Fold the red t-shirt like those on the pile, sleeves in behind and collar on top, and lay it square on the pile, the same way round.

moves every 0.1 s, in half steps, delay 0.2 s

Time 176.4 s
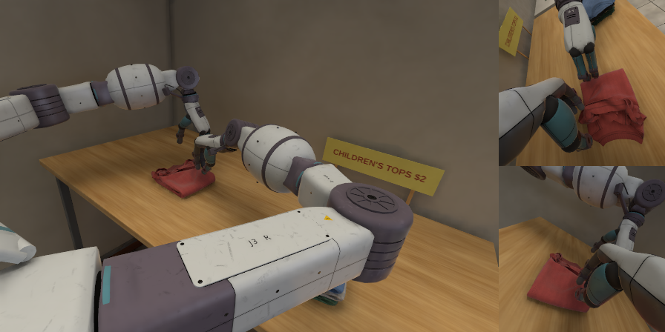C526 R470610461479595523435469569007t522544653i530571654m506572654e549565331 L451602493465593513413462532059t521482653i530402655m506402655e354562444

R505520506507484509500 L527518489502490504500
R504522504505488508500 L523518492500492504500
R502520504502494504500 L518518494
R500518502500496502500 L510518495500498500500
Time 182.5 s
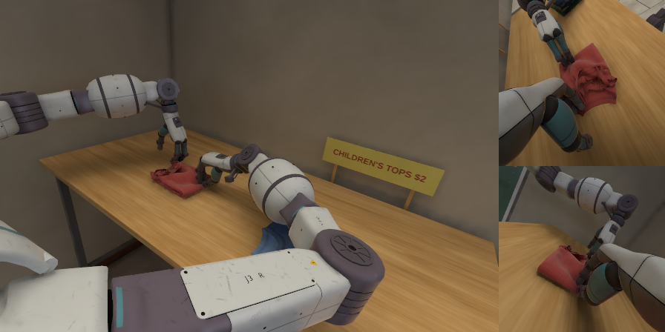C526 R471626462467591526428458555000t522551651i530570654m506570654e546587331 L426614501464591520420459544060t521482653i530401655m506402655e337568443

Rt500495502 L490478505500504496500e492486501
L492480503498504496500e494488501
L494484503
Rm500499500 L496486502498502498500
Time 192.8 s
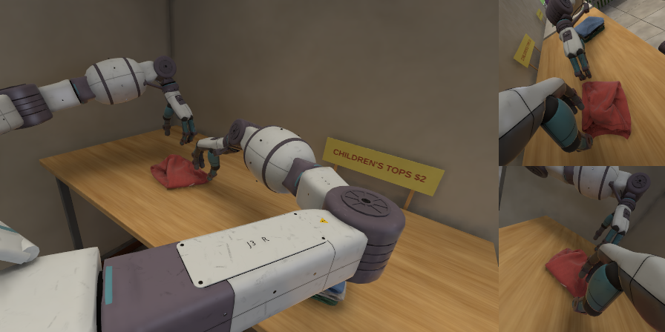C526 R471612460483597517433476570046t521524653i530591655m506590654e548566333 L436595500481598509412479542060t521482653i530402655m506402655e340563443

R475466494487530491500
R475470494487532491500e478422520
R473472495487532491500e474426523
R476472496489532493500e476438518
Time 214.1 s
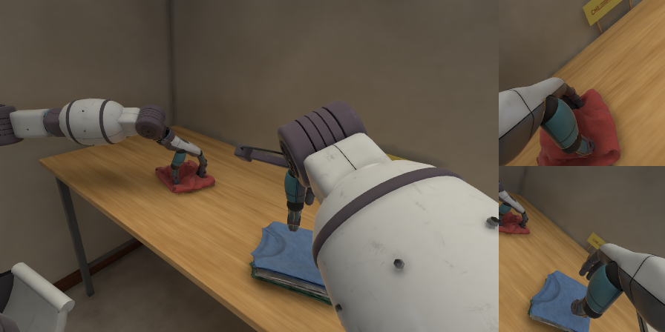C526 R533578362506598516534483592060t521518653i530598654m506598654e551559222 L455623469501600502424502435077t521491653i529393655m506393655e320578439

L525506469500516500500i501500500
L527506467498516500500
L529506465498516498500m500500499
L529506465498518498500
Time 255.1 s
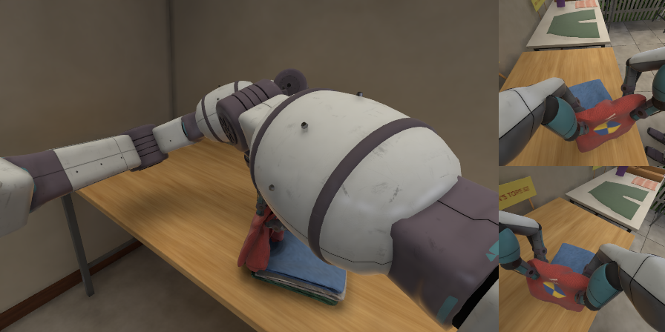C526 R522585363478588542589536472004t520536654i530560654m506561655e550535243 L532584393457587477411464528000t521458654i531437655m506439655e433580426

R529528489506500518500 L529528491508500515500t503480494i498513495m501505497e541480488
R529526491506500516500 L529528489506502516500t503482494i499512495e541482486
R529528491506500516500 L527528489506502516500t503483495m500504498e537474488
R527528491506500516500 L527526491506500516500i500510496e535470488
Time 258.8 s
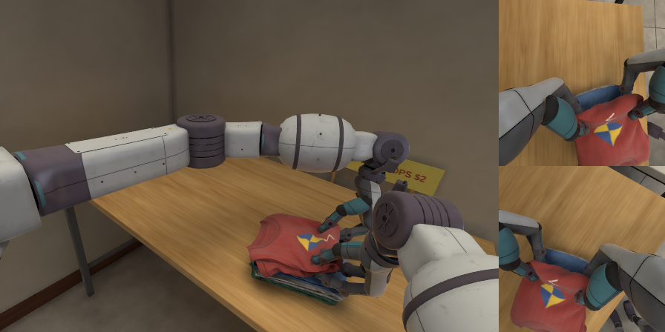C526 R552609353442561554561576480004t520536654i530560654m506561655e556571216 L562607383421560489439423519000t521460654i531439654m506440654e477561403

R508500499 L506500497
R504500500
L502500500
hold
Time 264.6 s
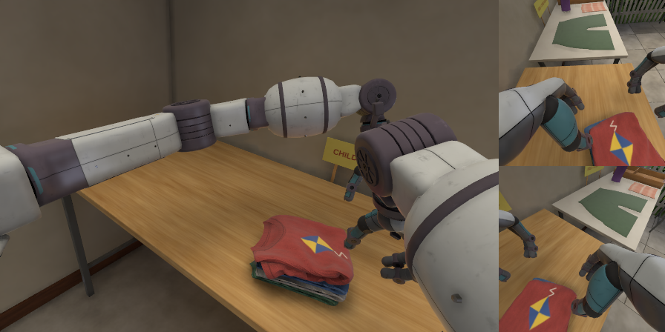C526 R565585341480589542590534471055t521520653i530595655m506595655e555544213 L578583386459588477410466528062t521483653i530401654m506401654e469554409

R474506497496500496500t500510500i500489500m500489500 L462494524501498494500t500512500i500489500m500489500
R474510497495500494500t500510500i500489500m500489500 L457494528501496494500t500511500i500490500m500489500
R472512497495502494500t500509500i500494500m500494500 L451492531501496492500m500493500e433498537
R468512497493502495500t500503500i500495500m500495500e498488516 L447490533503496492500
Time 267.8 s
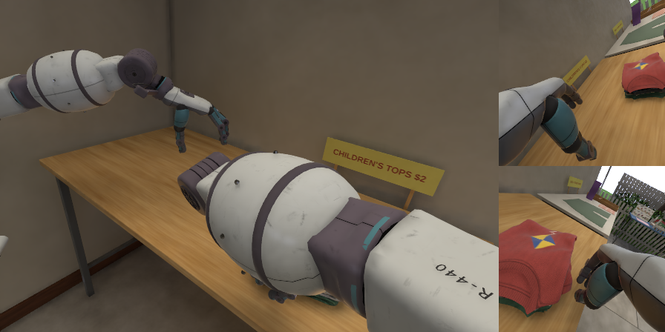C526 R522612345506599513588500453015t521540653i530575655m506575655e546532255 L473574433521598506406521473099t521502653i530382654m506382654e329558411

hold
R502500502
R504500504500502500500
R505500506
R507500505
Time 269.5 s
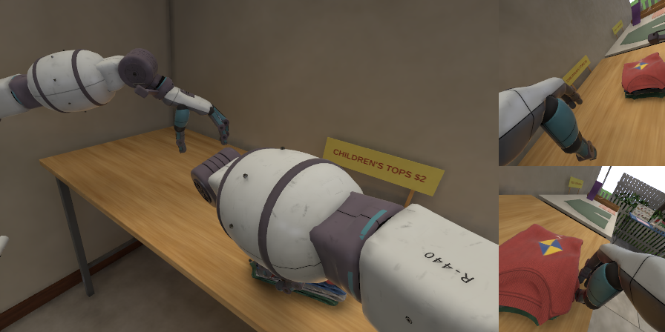C526 R526612351506599512588500452015t521540653i530575655m506575655e545533258 L473574433520598506406521473099t521502653i530382654m506382654e329558411

R501498506
hold
R500500502 L500500500
hold
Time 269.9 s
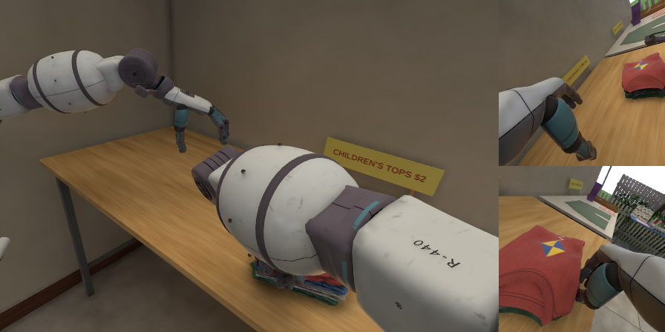C526 R526612352507599512588499452015t521540653i530575655m506575655e544532260 L473574433521598506406521473099t521502653i530382654m506382654e329559411

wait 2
R498500496t500497500i500503499m500503500
R495500490t500494500i500507499m500507500
R495500486500500502500t500491500i500510500m500510500
R494500484t500489500i500511501m500511500
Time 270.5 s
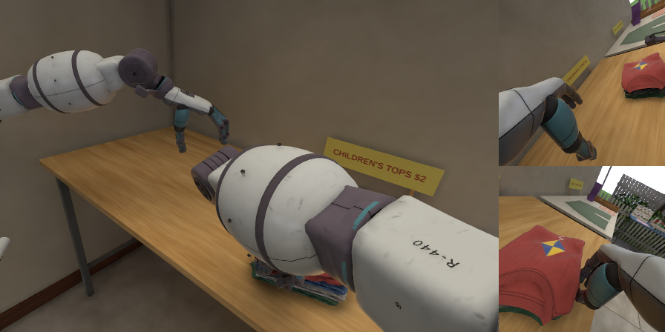C526 R526612352507599512588499452017t521539653i530577654m506577655e544532260 L473574433521598505406521473099t521502653i530382654m506382654e329559411

R494498482t500489500i500510500m500511500
R494498480t500489500i500510500m500511500
R498496478t500489500i500511500m500511500
R500496478t500488500i500511500m500511500
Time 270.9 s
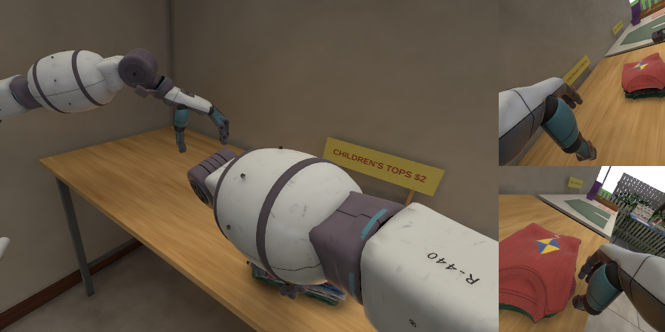C526 R525611348507599513588500452044t521526653i530590654m506590655e545532257 L473574433521598505406521473099t521502653i530382654m506382654e329559411

R502492478498498500500t500488500i500511500m500510500
R506490475498496500500t500488500i500511500m500510500
R511480473498492500500t500489500i500511500m500511500e507480465
R519472470498486500500e507474453
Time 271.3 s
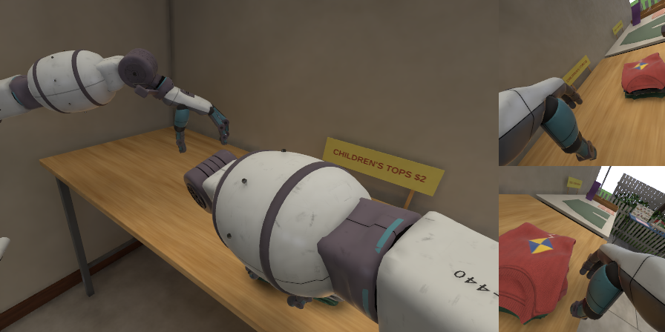C526 R525610344506599512588500453072t521512653i530604655m506604655e546531253 L473574433521598505406521473099t521502653i530382654m506382654e329559411

R525462467498482498500e508466441
R531458465496478498500
R537452464496478498500
R541456466496478498500
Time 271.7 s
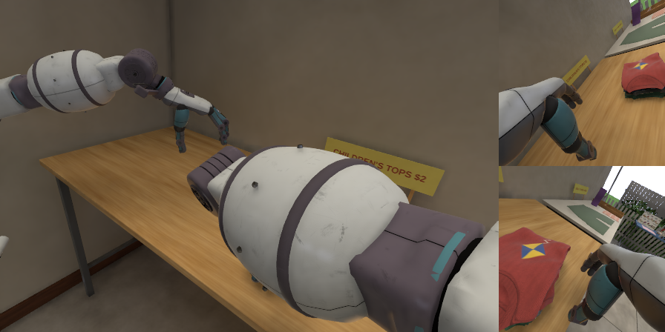C526 R529603337506599511593499463090t521503653i530613655m506613655e548526244 L473574433521598505406521473099t521502653i530382654m506382654e329559411

R547456465496478496500
R551458467496478496500
R557458466496478496500e498480424
R563460466493478495500e496480424
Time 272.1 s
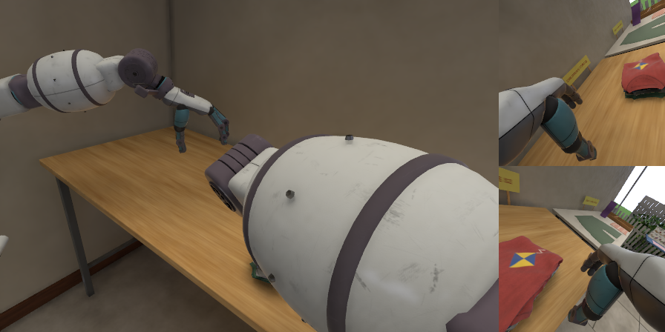C526 R538594329506599509598496480090t521503653i530613655m506613655e549521228 L473574433521598505406521473099t521502653i530382654m506382654e329558411

R565460465493480495500e496484422
R565464465495480494500e495490426
R565466467495482494500
R561468470495482494500
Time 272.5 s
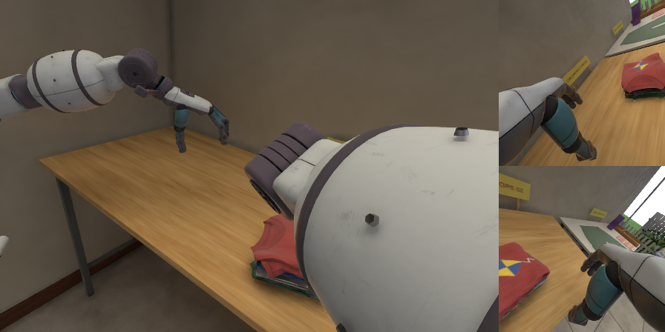C526 R551585321508600505600493496090t521503653i530613655m506613655e548517212 L473574433521598505406521473099t521502653i530382654m506382654e329559411

R558472474497484494500
R554474477497486494500
R546478479497488494500e492496461
R535482484499490494500
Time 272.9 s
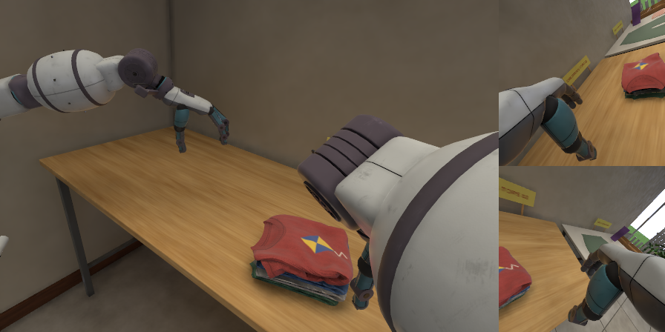C526 R564579315511599503599489509090t521503653i530613655m506613655e547517198 L473574433521598505406521473099t521502653i530382654m506382654e329558411

R519488490
hold
R502500500500500500500
hold
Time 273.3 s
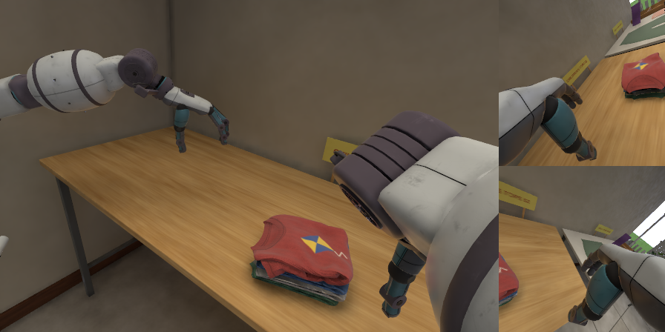C526 R571575312513599502598486515090t521503653i530613655m506613655e546516192 L473574433521598506406521473099t521502653i530382654m506382654e329559411

hold
hold
hold
hold
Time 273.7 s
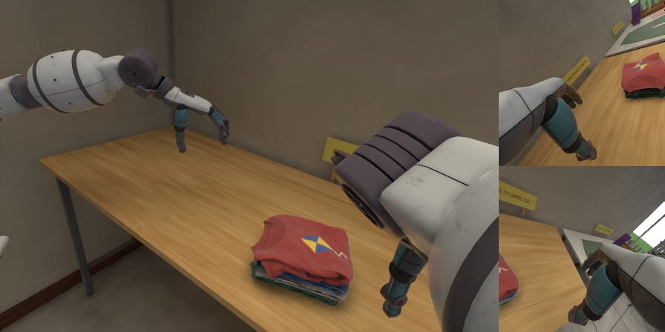C526 R571575312513599502598486515090t521503653i530613655m506613655e546516191 L473574433521598506406521473099t521502653i530382654m506382654e329559411

hold
hold
hold
hold
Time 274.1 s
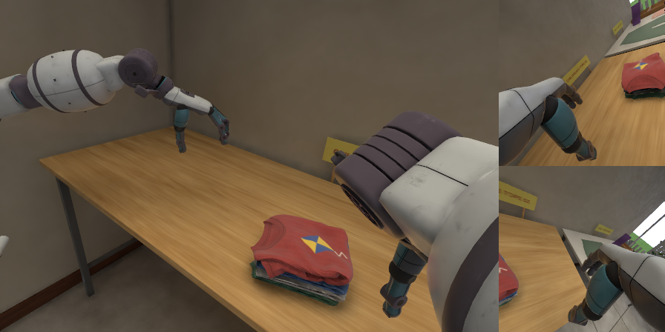C526 R571576312513599502598486515090t521503653i530613655m506613655e546516191 L473574433521598506406521473099t521502653i530382654m506382654e329559411

hold
hold
hold
hold
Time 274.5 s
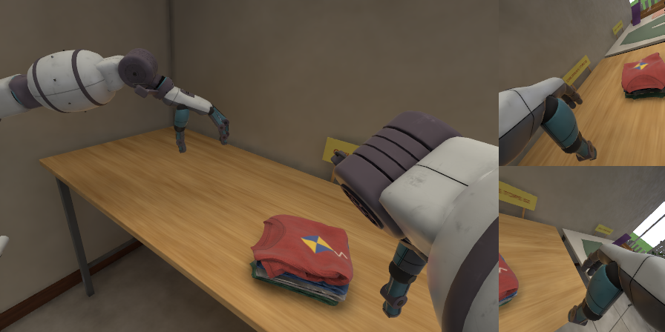C526 R571576312513599502598486515090t521503653i530613655m506613655e546516191 L473574433521598506406521473099t521502653i530382654m506382654e329559411

done
